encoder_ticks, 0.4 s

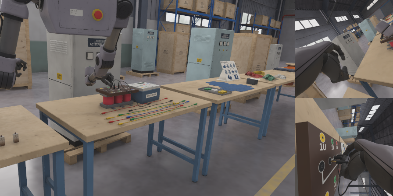R joints 28 1 35 -75 -69 63, 538 -445 166, -32 -69 -65, 75 -60 26, 1, tips 14 34 108, 21 54 110, 5 45 62, -12 43 55, -28 40 51. L joints -3 13 112 63 -51 -45, 512 173 285, 43 -43 -80, -61 51 -60, 10, tips 16 -29 109, 22 -64 110, 5 -44 74, -11 -40 66, -27 -38 60. Torso joints 710. Base. Camera -1064 356 552, 79 -56 -26, -56 -82 7
2361,2065,2443,1193,1264,2763,1,14,34,108,21,54,110,5,45,62,-12,43,55,-28,40,51,2019,2200,3327,2766,1471,1534,10,16,-29,109,22,-64,110,5,-44,74,-11,-40,66,-27,-38,60,710,0,0,2048

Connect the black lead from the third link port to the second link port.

2369,2060,2425,1187,1262,2774,0,17,45,103,20,44,103,5,45,62,-12,43,55,-28,40,51,2018,2201,3327,2766,1472,1534,10,16,-29,109,23,-63,110,5,-44,75,-11,-40,66,-27,-38,59,710,0,0,2048
